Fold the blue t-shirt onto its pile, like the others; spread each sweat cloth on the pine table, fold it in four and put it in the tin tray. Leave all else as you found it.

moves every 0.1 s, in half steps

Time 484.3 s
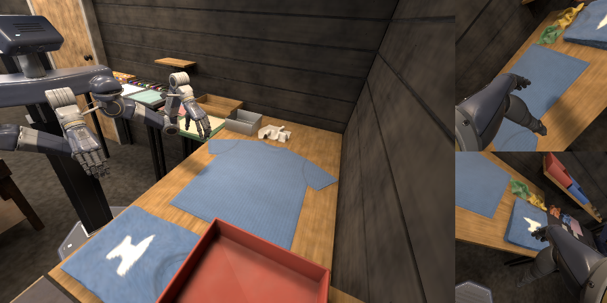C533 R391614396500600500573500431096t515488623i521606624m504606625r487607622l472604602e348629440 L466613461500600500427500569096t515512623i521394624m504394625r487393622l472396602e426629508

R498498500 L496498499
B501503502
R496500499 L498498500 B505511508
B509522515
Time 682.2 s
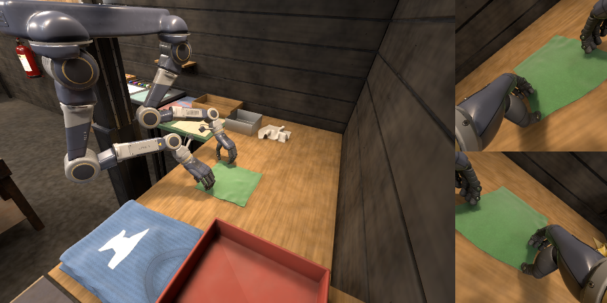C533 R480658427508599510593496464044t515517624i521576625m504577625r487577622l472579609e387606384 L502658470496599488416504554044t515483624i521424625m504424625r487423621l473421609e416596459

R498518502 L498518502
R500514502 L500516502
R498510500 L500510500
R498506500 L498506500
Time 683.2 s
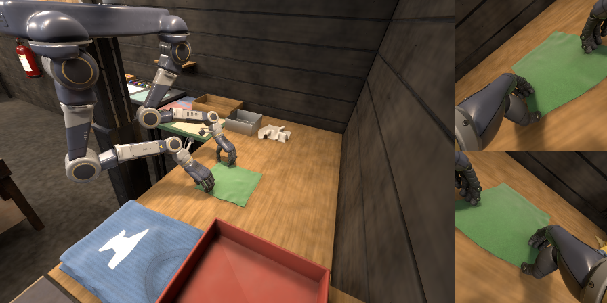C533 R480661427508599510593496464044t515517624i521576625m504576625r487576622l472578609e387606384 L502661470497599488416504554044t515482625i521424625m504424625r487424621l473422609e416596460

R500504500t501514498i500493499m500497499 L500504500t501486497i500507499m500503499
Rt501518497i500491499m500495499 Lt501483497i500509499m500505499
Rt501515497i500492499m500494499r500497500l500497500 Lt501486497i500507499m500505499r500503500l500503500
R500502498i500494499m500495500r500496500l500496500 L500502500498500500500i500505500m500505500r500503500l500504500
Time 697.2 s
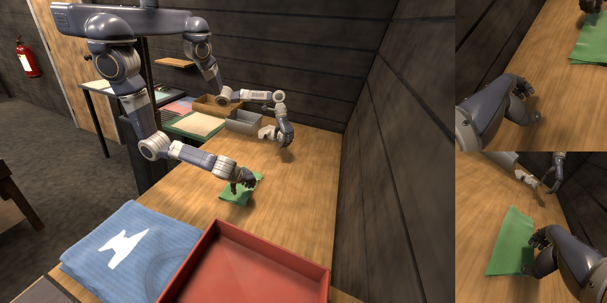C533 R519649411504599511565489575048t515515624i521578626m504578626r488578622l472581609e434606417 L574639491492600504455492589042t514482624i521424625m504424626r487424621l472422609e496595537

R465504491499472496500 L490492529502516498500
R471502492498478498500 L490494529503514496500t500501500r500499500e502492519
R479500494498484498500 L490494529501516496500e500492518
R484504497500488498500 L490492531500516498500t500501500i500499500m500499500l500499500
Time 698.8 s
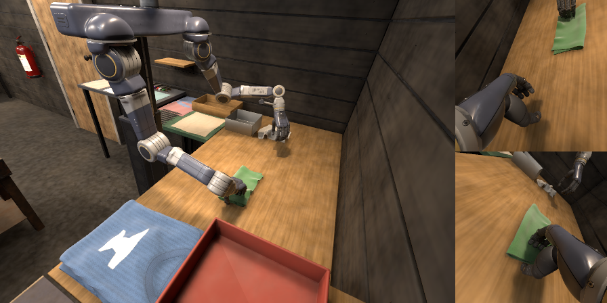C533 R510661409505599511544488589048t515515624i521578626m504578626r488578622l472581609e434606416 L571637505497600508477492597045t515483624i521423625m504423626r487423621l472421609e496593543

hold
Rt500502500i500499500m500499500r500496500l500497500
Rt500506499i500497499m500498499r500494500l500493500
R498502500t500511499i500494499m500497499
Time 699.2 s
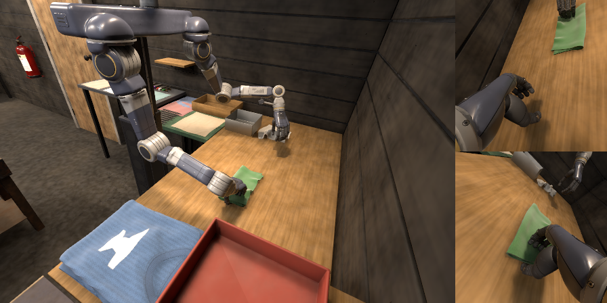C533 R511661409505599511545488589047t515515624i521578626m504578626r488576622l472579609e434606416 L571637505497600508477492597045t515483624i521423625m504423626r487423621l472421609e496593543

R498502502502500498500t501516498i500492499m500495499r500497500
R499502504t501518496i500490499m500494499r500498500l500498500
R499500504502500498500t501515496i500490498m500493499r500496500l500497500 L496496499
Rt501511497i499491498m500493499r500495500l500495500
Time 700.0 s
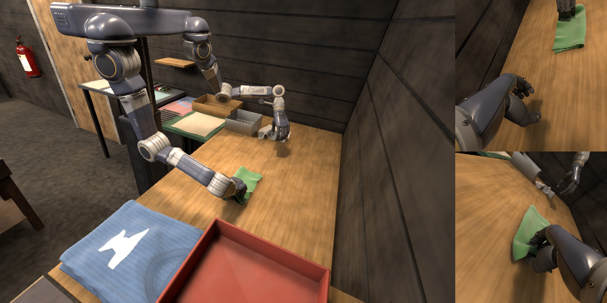C533 R511661410507599513544485588009t516540621i521563624m504565624r488565622l472567610e434606416 L571637505497600508477492597045t515483624i521423625m504423626r487423621l472421609e496593543

Rt501507498i500493499m500495500r500496500l501496500
R500502502502500498500t501508497m500495499r500496500l501496500
R499502504504500499500i500493498l500497500
R497502504504500499500t501509497i500493498m500496499r500497500l500497500
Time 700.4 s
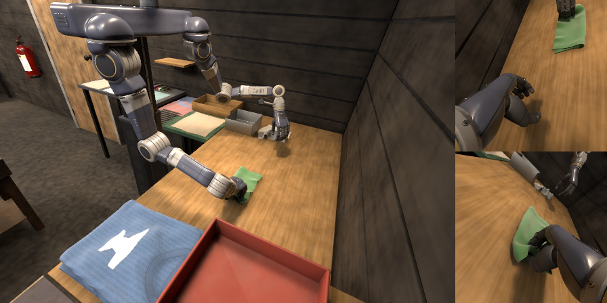C533 R512661411508598516544482588006t515541621i521561624m504562624r488560622l473562610e435606416 L571637505497600508477492597045t515483624i521423625m504423626r487423621l472421609e496593543

R498502502504500499500
R498502502i499492498m500496499
Rt501509497m500496499r500498500
Rl500499500
Rt502510497m500496499
Ri500491498m500495499
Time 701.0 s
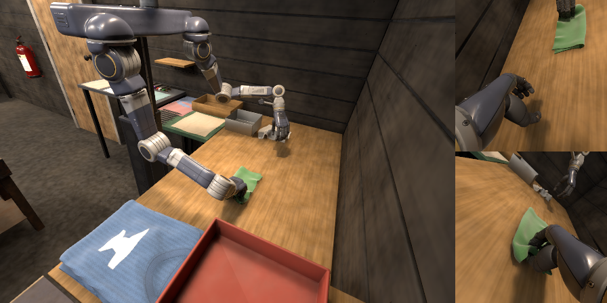C533 R512661411509598518544480588005t515541622i521560625m504561625r488558622l473559610e435606416 L571637505497600508477492597045t515483624i521423625m504423626r487423621l472421609e496593543

Rt502511496i500491497r500499499l500499500
Ri500490497r500498499
Rt502512496m501495498l500498500
hold
hold
Rm500494498r500499500
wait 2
R496496501i499490497r500499500
R497488504496500501500
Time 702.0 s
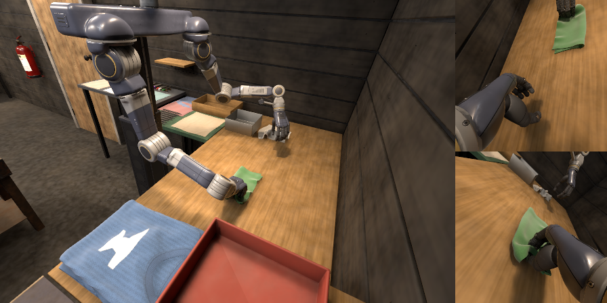C533 R512660411509598518544480588005t515541622i521560625m504560625r488556622l472557610e435606416 L571637505497600508477492597045t515483624i521423625m504423626r487423621l472421609e496593543

R499478506491500504500t502513495i500489496r500498500
R502466509489500506500m500494498l500499500
R506460513486500508500
R508456520484500507500
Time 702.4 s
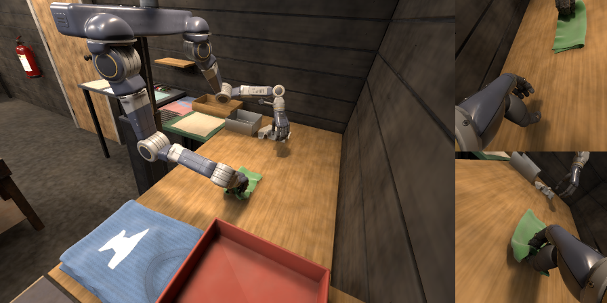C533 R513654413504599509545490589004t516540622i522559625m504560625r488555622l472556610e434606416 L571637505497600508477492597045t515483624i521423625m504423626r487423621l472421609e496593543

R511456527484500507500
R514460531484500507500
R515464536484500507500e522494512
R517468540484500509500
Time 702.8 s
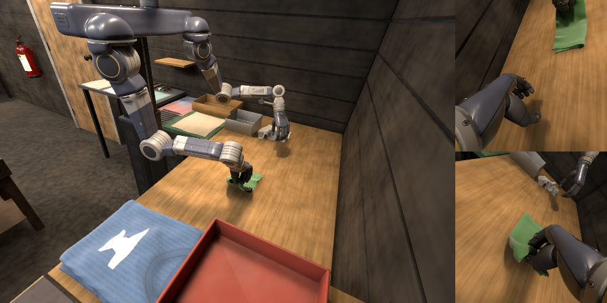C533 R515646418500600498545502589004t516540622i522559625m504559625r488555622l472556610e436605418 L571637505497600508477492597045t515483624i521423625m504423626r487423621l472421609e496593543

R520472543484500509500i499490497
R519478540486500508500
R510488524491500504500r500499500
R500496508t501515495m500494498l500499500
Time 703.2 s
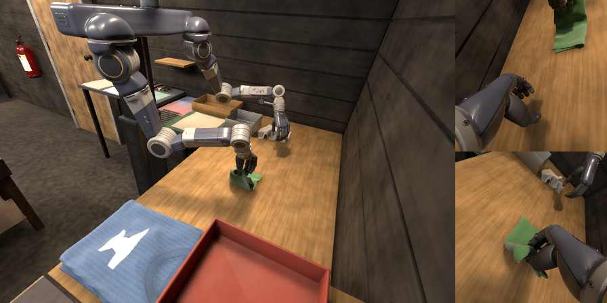C533 R520641427493599486544516588004t516540623i521559625m504559625r488554622l472556610e442603420 L571637505497600508477492597045t515483624i521423625m504423626r487423621l472421609e496593543

Rt501515494i499490496
hold
Rt502516494i499489496r500499500
hold
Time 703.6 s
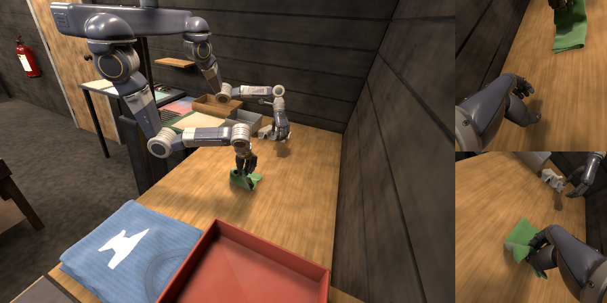C533 R520641427493599486544515588004t515540623i521559625m503559625r487554622l472555609e441603420 L571637505497600508477492597045t515483624i521423625m504423626r487423621l472421609e496593543

R501498504498500500500
R510494524491500502500l500499500
R519494540486500508500m501494497
R521498547484500509500
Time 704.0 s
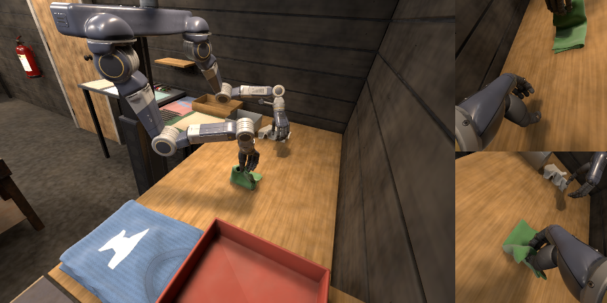C533 R523640433489597479544524587004t515540623i520559625m504558625r487553622l472554610e445602422 L571637505497600508477492597045t515483624i521423625m504423626r487423621l472421609e496593543

R522504545484500507500
R520512543484500507500
R517518540484500507500m500494498
R513522535484500507500
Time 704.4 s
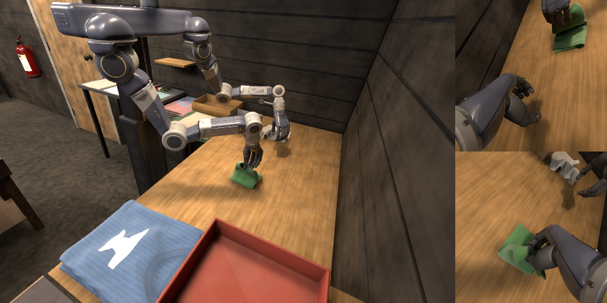C533 R527643442483593467542537583004t515539623i520559625m504558625r487553622l472554609e452598425 L571637505497600508477492597045t515483624i521423625m504423626r487423621l472421609e496593543

R512526531484500507500
R511532527484500507500r500499499
R510536522485500505500
R506534513487500506500i500489496r500499500
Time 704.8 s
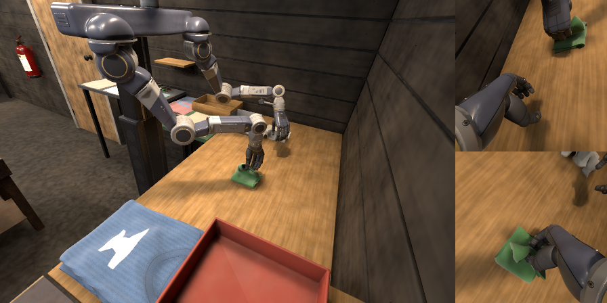C533 R530651447478587456539550578004t515539623i520558625m504557625r487553621l472554609e459594429 L571637505497600508477492597045t515483624i521423625m504423626r487423621l472421609e496593543

R500528508489500504500
R499522504491500502500
R498514500496500501500
R498506500
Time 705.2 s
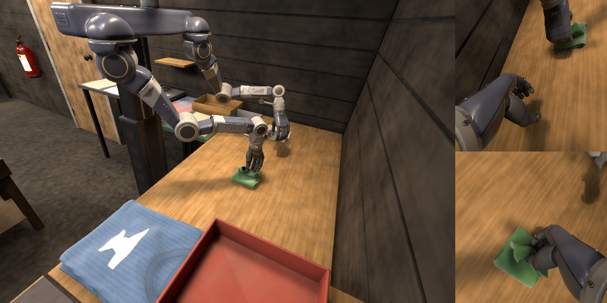C533 R530655448475584451538555575004t516539623i521558625m504557625r487553622l472554609e462591431 L571637505497600508477492597045t515483624i521423625m504423626r487423621l472421609e496593543

hold
hold
R498500508507500495500
R503502517516500491500t501514495i499491497m501496498r500501500l500501500
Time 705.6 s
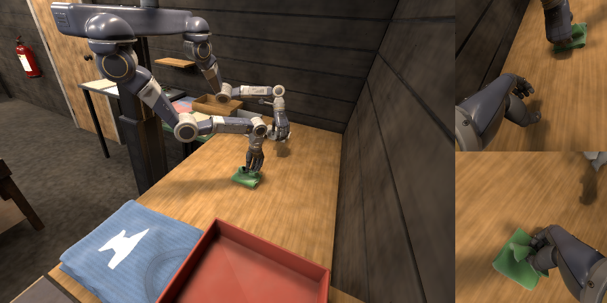C533 R531656449477586455539551577004t516539623i521558625m504557625r487553622l472554609e462591430 L571637505497600508477492597045t515483624i521423625m504423626r487423621l472421609e496593543

R504500519520500490500t500504498i500497499m500500499r500506500l500506500
R505500515520500490500t500495500i500502500m500503500r500508500
R507500516520500490500t499489501i500507500m500507500r500511500l500508500
R509498518520500490500t499492501i500505500m500505500r500506500l500507500
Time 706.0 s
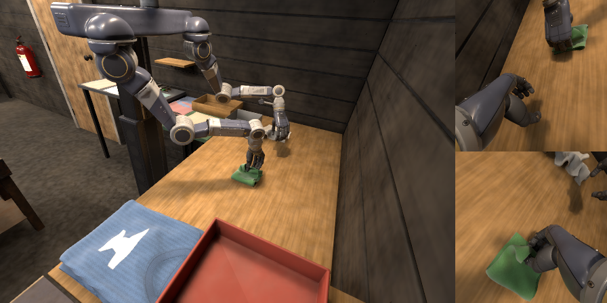C533 R533656453484593467542537583012t515534624i521561625m504561625r487561622l472561609e458594429 L571637505497600508477492597045t515483624i521423625m504423626r487423621l472421609e496593543

R507498518520500490500t500490501i500507500m500507500r500507500l501508500
R507498518520500490500t500495500i500504500m500504500l500507500
R507498518520500490500t500497500
R507496518520500490500
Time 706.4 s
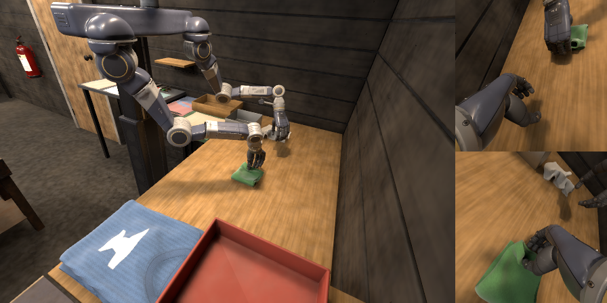C533 R535656459492598483544518588027t515526624i521567625m504567625r487568622l472570609e456596429 L571637505497600508477492597045t515483624i521423625m504423626r487423621l472421609e496593543

R507498518
R507500518504500499500
R508498522
R508498522
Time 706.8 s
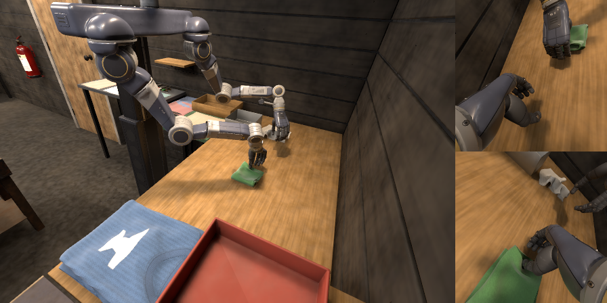C533 R537656463493599487544514588027t515526624i521568625m504568625r487568622l472570609e457595430 L571637505497600508477492597045t515483624i521423625m504423626r487423621l472421609e496593543

R506498522
R508496522t500499500i500502500m500502500r500502500l500502500
R508488520
R507478518t500497500i500503500m500503500r500504500l500503500
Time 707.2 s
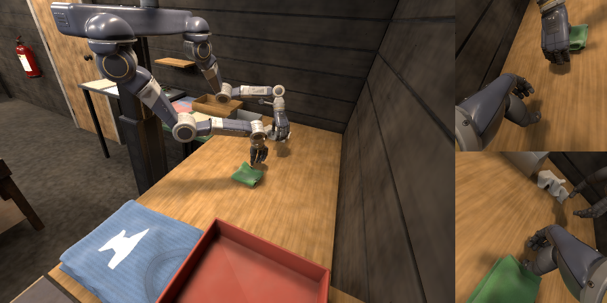C533 R540655468493599487544515588029t515525624i521569625m504569625r487569622l472572609e460592432 L571637505497600508477492597045t515483624i521423625m504423626r487423621l472421609e496593543

R504462513
R500446508t500496500i500504500m500504500r500504500l500504500
R498432500i500503500
R494430491e499498506
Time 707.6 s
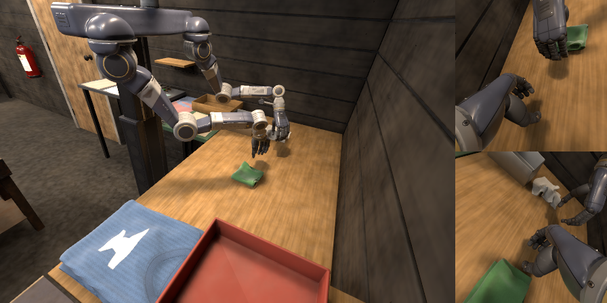C533 R541642469494599487544514588037t515521624i521573625m504573625r487574622l472576610e461592433 L571637505497600508477492597045t515483624i521423625m504423626r487423621l472421609e496593543

R494456491
R494486497
hold
hold
R492494486500504500500t500499500 L490500488500504500500t500503500i500497500m500498500r500497500l500497500
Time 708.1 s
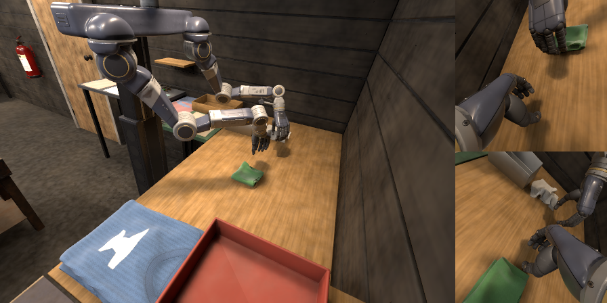C533 R540639469493599487544514588038t515521624i521573625m504574625r487574622l472576610e460592433 L571637505497600508477492597045t515483624i521423625m504423626r487423621l472421609e496593543

R483488472500508500500i500501500m500501500r500501500 L481502474502508498500m500497500l500496500
R474484456500512500500 L470502457502514498500t500503500r500497500
R466480442500516498500t500498500i500501500m500501500l500502500 L460504445502518498500
R459478429500520500500 L453506436502520498500
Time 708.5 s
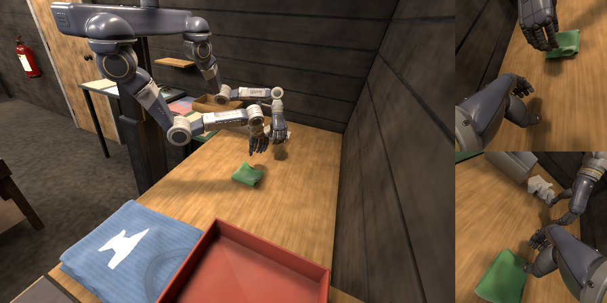C533 R535635460493599488552514584040t514520624i521574625m504574625r487575622l472576610e454597430 L566638496498600509486490599051t515486624i521420625m504420626r487419621l472417609e494595540

R452478421500522500500i500501500m500501500r500502500 L449508427502524500500
R449478417500524500500t501499500i500501500 L447508425504526501500e501506484
R447480416500524502500t501498500i500502500m500502500l501501500 L446508424504524499500e501506484
R447484418500524500500m500501500 L446506424502524498500e501506482
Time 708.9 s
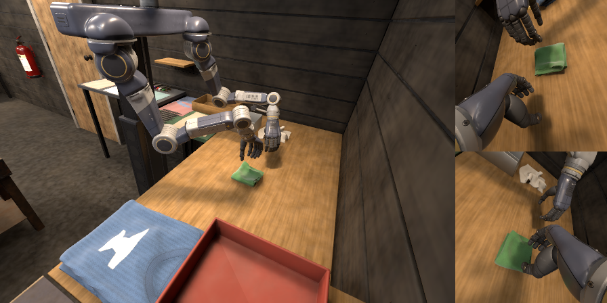C533 R525631442491599490566514573042t515518624i521576625m504576625r487577622l472578610e442603425 L555640480501599512504488599051t515486624i521420625m504420626r487419621l472417609e493597536

R445488418500526498500t500499500 L446508424502524498500
R443492417502528498500 L447508425502524498500
R441494417503530496500 L446508424502526498500
R438494419503528494500 L447508425504526499500
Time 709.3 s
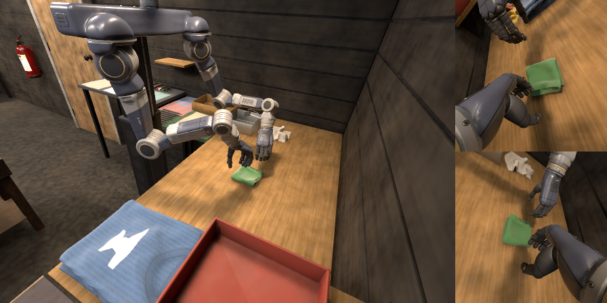C533 R514629426491599493579511560044t515517624i521577625m504576625r487577622l473579610e428607421 L545642465504599514521486597051t515486624i521420625m504420626r487419621l472417609e495598531

R436494420503528494500 L447508425504524501500
R436494422501530494500 L447508426502524500500
R433496426501530494500t500499500m500501500r500501500l500501500 L447508428502524498500e530490469
R431496427503528496500 L452506434502522498500
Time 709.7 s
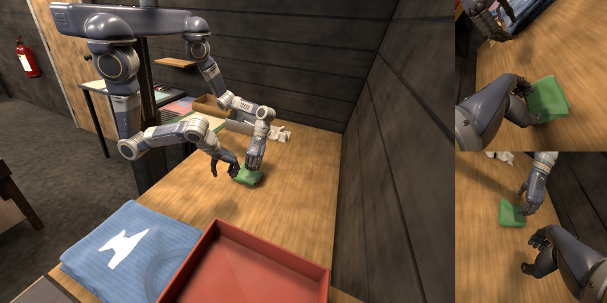C533 R498628407496600497592505538044t515517624i521577625m504576625r487577622l473579610e412607419 L532644447507598516541482589051t515486624i521420625m504420626r487419621l472417609e501597524

R433496428503528496500 L460504443500518498500
R439498437503526494500 L470504457500514500500
R447500449501520496500 L479506471500510500500
R461500462500514498500 L488522488
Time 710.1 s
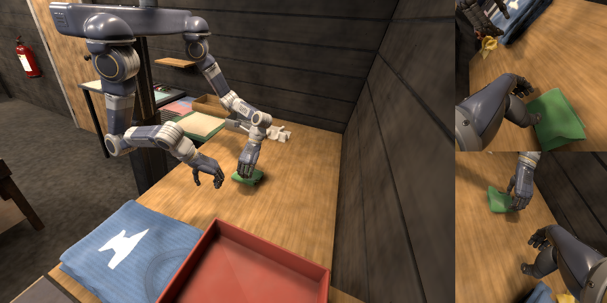C533 R485627392499600500598501520045t515516624i521577625m504577625r487577622l473580610e401606422 L525645437510598517551481584051t515486624i521420625m504420626r487419621l472417609e505595518

R472500474500512498500 L496536499
R486498489 L500526502
R494498499 L500508502
hold
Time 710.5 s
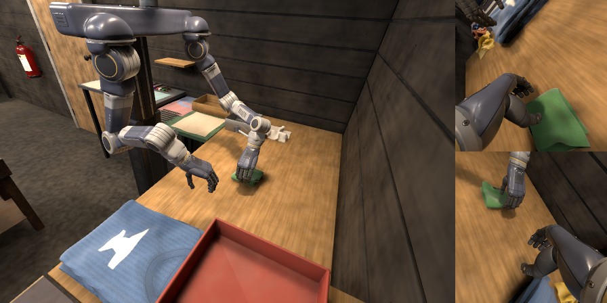C533 R481627389500600500599500515045t515516624i521577625m504577625r487577622l473580610e398605423 L525651436510598516551481584051t515486624i521420625m504420626r487419621l472417609e504596517

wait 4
R500500502 L500498502
hold
hold
hold
L498518502
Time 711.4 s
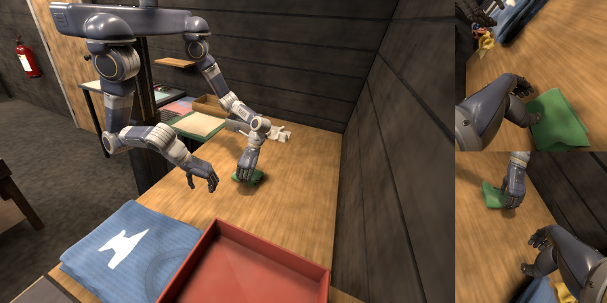C533 R482627389500600500599500515045t515516624i521577625m504577625r487577622l473580610e398605423 L525651436510598516551481584051t515486624i521420625m504420626r487419621l472417609e504596517

L498538502
R498500502 L498538502
L498528502
L498520502
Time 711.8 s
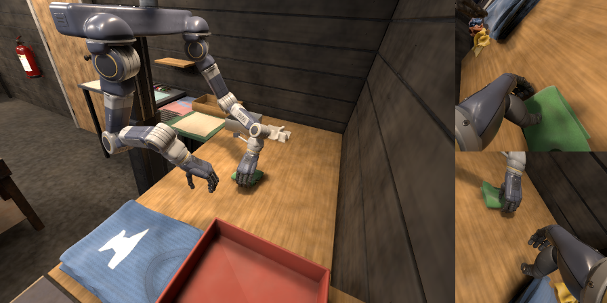C533 R482627389500600500599500515045t515516624i521577625m504577625r487577622l473580610e398605423 L525659436510598516551481584051t515486624i521420625m504420626r487419621l472417609e502597516

L500514502t500498500m500501500r500504500l501504500
L500506502t500494500i500503500m500502500r500507500l501507500
L500502502500502498500t500496500m500504500r500503500l500503500
L501500504502502498500t500496500m500502500r500504500l500504500
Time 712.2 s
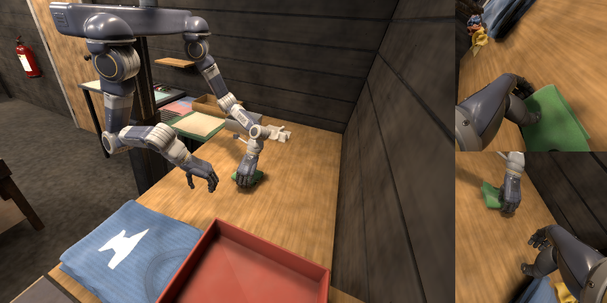C533 R482627389500600500599500515045t515516624i521577625m504577625r487577622l473580610e398605423 L525660437511598517552480583046t515484624i521423625m504423626r487424621l473422609e502597516

L501500504502500498500t501490498i499505499m500503499r500503500l500503500
L501500504502500498500t500499500i500501500m500501500l500504500
L501500504502500498500t500495500i500503500m500503500r500503500l500503500
L501500504505500497500t500489498i500506499m500505499r500503500l500503500
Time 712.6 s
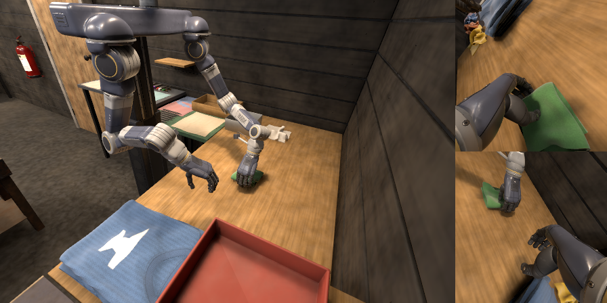C533 R482627389500600500599500515045t515516624i521577625m504577625r487577622l473580610e398605423 L526660438512597519551478583037t516478624i521426625m504425625r487428621l472426609e502597516

L501500506505500497500t501481496i500511498m501507498r500503500l500503500
L499500506505500497500t501482496i500510499m501507499r500504500l500503500
L501500506505500497500i500508499m500505500r500504500l500504500
L501500504505500497500t501490497i499507499m500505500r500505500l500504500
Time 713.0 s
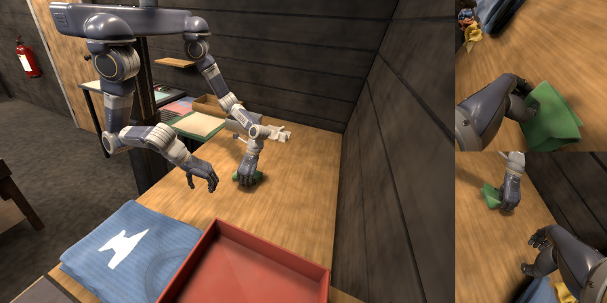C533 R482627389500600500599500515045t515516624i521577625m504577625r487577622l473580610e398605423 L527660439514596523551473582018t515466622i521433624m504432624r487433621l472431609e503597516

L501502504507500497500t501489497i499508498m500506499r500505500l500505500
L501502504507500495500i500508498
L501500504507500493500t501490497i500507498m500504499r500503500l500503500
L501500504509500494500t501490497i500507499m500504499r500503500l500502500e513492494
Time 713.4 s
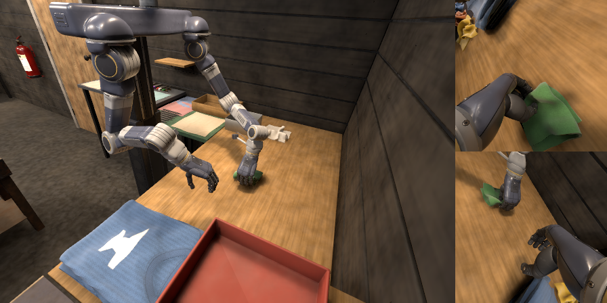C533 R482627389500600500599500515045t515516624i521577625m504577625r487577622l473580610e398605423 L527660439517595527550468580012t515463622i521437624m504435624r487436622l472435609e504596515

L501502504509500494500l500502500
L501502504509500496500i500507499m500504500l500502500
L499500504507500495500t501489496i500507498m500505499r500503500l500502500
L499500504505500497500t501488496i500507498l500502500
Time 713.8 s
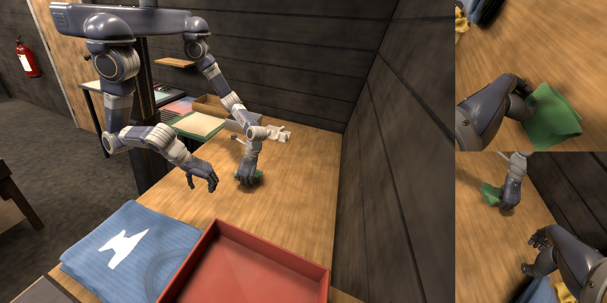C533 R482627389500600500599500515045t515516624i521577625m504577625r487577622l473580610e398605423 L528660440521592534548460578011t516464622i521439624m504437625r487439622l472438609e506595513

Li500507498m500505499
hold
Li500508498r500502499l500501500
Lt501487496m500505498
Lr500502500l500501500
Li499508498r500502500l500501500
Lt501486495m500505498r500503500
Li500509497l501501500
hold
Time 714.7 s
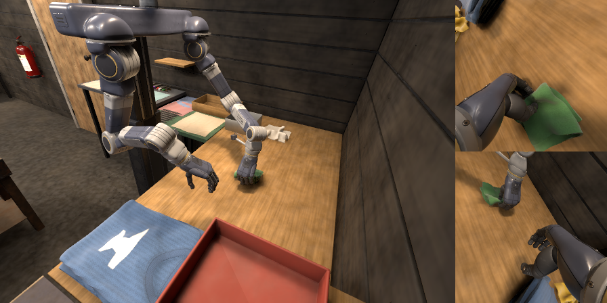C533 R482627389500600500599500515045t515516624i521577625m504577625r487577622l473580610e398605423 L528660440521591534548460578009t516463623i521440624m504439625r487442622l473441609e507594513

hold
Ll500501500
hold
Lm500505499
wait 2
L498492502500498500500t501485495m500505498
L497482504500498498500i499509498r501502499
